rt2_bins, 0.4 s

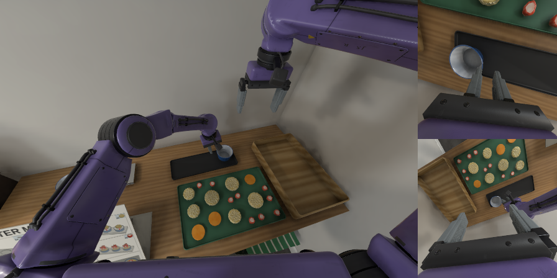R 468 -161 1278, 0 0 -100, 0 100 0, 94. L 577 -48 920, 4 -18 -98, -24 95 -18, 26. Base. Head -2 49. Camera 128 -4 1532, 65 -3 -76, -4 -100 0

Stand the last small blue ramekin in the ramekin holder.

0 128 128 128 128 128 128 0 130 119 125 128 129 124 184 128 128 128 128 128
